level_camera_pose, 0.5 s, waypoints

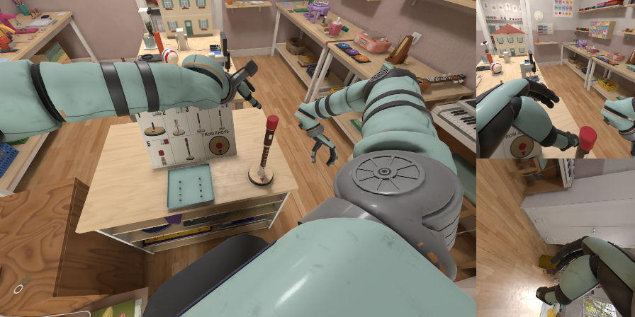R 342 563 409, -10 80 -60, 97 -6 -25, 41, tips 12 13 104, 18 66 105, 3 66 105. L 46 277 414, 70 69 18, 23 3 -97, 56, tips 13 -5 105, 18 -73 106, 3 -73 105. Base. Head -33 52. Camera 1498, 1 80 60, 100 -1 0
R585641352490580440597494475041t500500500i500500500m500500500 L512569354570569518523503403056t500500500i500500500m500500500 B500500500 E500500

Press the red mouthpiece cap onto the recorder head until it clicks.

done
